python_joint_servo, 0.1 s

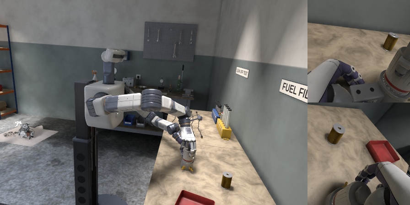R joints 107 19 -121 89 81 -92 135, 597 -161 987, 0 1 -100, 36 -93 0, 63, tips 15 8 124, 24 85 125, 6 86 126, -10 40 66, -22 39 60. L joints 42 21 -59 92 33 -41 78, 596 -81 902, 0 -77 -64, -100 -1 0, 28, tips 15 -26 124, 24 -68 125, 6 -69 125, -10 -43 56, -22 -42 51. Torso joints 714. Base. Camera 515 -1205 1531, -13 96 -26, 99 15 7
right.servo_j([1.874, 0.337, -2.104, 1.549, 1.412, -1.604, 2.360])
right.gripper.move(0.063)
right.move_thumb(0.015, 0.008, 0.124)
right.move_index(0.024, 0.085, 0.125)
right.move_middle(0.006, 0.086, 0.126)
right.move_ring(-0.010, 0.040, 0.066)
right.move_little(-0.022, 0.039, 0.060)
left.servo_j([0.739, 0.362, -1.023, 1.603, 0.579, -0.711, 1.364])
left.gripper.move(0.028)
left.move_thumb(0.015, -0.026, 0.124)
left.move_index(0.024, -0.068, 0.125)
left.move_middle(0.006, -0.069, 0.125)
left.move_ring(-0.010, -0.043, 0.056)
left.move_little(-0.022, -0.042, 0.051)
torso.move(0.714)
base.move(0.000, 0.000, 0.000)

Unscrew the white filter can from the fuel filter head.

right.servo_j([1.812, 0.214, -2.096, 1.249, 1.672, -1.793, 2.667])
right.gripper.move(0.059)
right.move_thumb(0.015, 0.011, 0.124)
right.move_index(0.024, 0.083, 0.125)
right.move_middle(0.006, 0.083, 0.126)
right.move_little(-0.021, 0.039, 0.060)
left.servo_j([0.740, 0.363, -1.024, 1.601, 0.581, -0.710, 1.361])
left.gripper.move(0.013)
left.move_thumb(0.015, -0.059, 0.111)
left.move_index(0.022, -0.052, 0.120)
left.move_middle(0.006, -0.054, 0.119)
left.move_ring(-0.011, -0.042, 0.056)
left.move_little(-0.021, -0.041, 0.052)
